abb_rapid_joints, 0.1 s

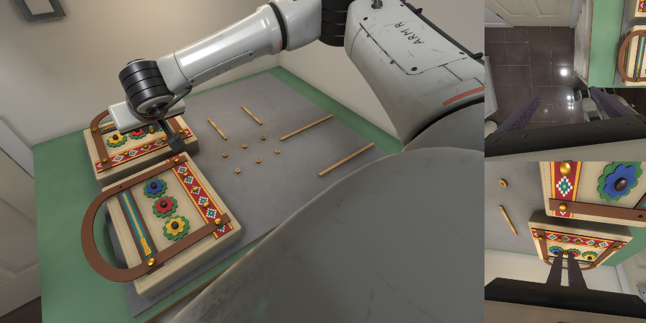R joints 103 35 -113 103 -127 66 90, 619 -178 113, 65 -10 -75, 15 99 0, 13. L joints 145 60 -126 113 118 -93 45, 380 300 247, 0 0 -100, 0 -100 0, 128. Torso joints 371. Base. Head -41 48. Camera 129 -52 488, 50 -44 -75, -66 -75 0
T_ROB_R: MoveAbsJ [102.7,34.7,-113.2,102.8,-126.8,66.2,89.9], vmax, fine, tool0;
T_ROB_R: g_MoveTo 12.5;
T_ROB_L: MoveAbsJ [144.8,59.5,-125.6,112.5,118.3,-93.5,45.4], vmax, fine, tool0;
T_ROB_L: g_MoveTo 128.0;
Set_torso [370.6];
Set_base [0.0,0.0,0.0];
Set_head [-41.5,48.2];

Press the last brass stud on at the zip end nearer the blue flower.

T_ROB_R: MoveAbsJ [102.8,29.2,-112.7,106.5,-127.1,71.4,97.3], vmax, fine, tool0;
T_ROB_R: g_MoveTo 0.0;
T_ROB_L: MoveAbsJ [144.7,59.6,-125.7,112.7,118.1,-93.2,45.5], vmax, fine, tool0;
Set_torso [372.3];
Set_base [0.2,0.1,0.0];
Set_head [-41.4,48.2];
